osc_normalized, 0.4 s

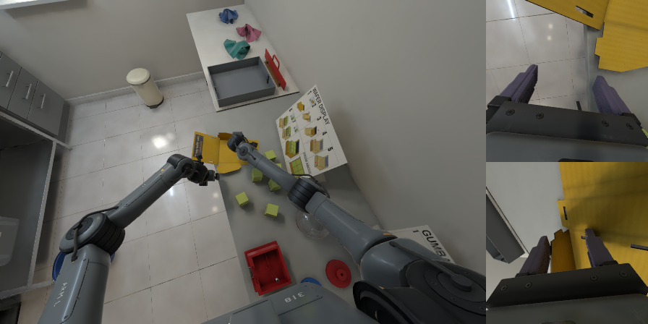R 694 -140 815, 56 -18 -81, -78 23 -59, 58. L 521 74 818, 22 -7 -97, -30 -95 0, 92. Base. Camera 217 -18 1616, 38 -12 -92, -30 -95 0

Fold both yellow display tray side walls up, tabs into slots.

[-0.012, 0.004, 0.002, -0.024, -0.076, -0.001, -0.28, 0.132, -0.049, 0.016, -0.147, -0.183, 0.033, -0.96, 0.000, 0.000, 0.000]
